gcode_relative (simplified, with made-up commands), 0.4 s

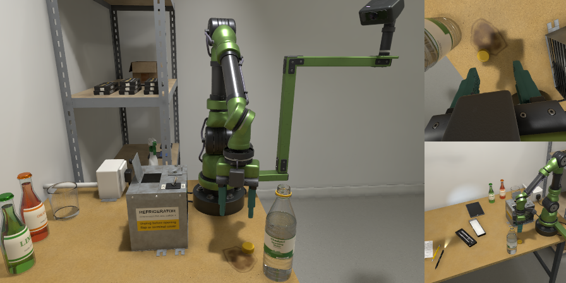R 237 19 113, 4 -1 -100, -24 -97 0, 56. Camera 815 -86 467, -95 7 -30, 8 100 0

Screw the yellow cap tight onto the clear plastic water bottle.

G91 G1 X2.2 Y27.9 Z-38.6 A0.5 B2.3 C9.5 S56.0
